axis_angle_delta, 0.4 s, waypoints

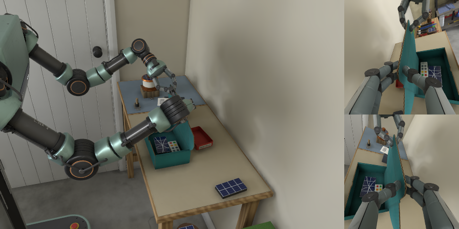R 663 -84 259, 41 75 -52, 86 -14 48, 0, tips 0 -8 145, 12 8 147, -12 6 146. L 663 77 258, 40 -75 -52, -87 -13 -48, 0, tips 0 9 145, 12 -8 147, -12 -5 146. Base. Camera 335 -926 836, 26 79 -56, 96 -29 4

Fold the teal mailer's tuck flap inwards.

right position: -1.8 0.0 -1.2; rotation: -0.07 -0.99 0.08 24.0; thumb: 0.0 1.3 -0.6; index: 0.0 -1.3 -0.6; middle: 0.0 -0.7 -0.4
left position: -1.8 0.1 -1.2; rotation: 0.07 -1.00 -0.07 24.0; thumb: 0.0 -1.3 -0.6; index: 0.0 1.3 -0.6; middle: 0.0 1.0 -0.5
